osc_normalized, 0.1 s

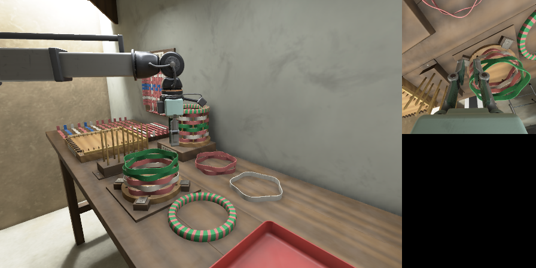R 724 -369 123, 1 0 -100, -43 -90 0, 17. Base. Camera 364 -893 327, 65 71 -28, 74 -67 0

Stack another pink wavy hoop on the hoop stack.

[0.024, -0.008, -0.016, -0.002, -0.005, 0.107, 0.65, 0.000, 0.000, 0.000]
